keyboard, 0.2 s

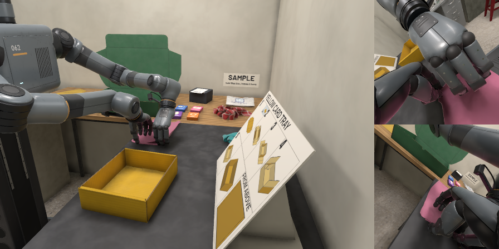R -190 415 953, 3 99 16, 20 -16 97, 44, tips 17 17 124, 26 77 124, 6 77 124, -15 76 121. L -103 427 931, 1 100 6, 21 -6 98, 0, tips 18 -39 124, 24 -51 125, 6 -51 126, -13 -47 121. Base. Camera 444, 0 35 93, 100 -1 0

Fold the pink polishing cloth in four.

R> f1
